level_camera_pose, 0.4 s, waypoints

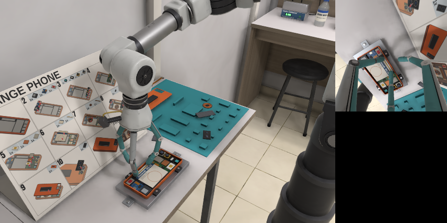R -67 591 600, 0 100 0, 9 0 100, 48, tips 0 -31 200, 26 15 199, -26 15 199. Base. Camera 626, 1 56 83, 100 -3 0
R483648400500600500509500600048t500500500i500500500m500500500 B500500500

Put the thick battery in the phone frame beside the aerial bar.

R484648400499600500509500600048
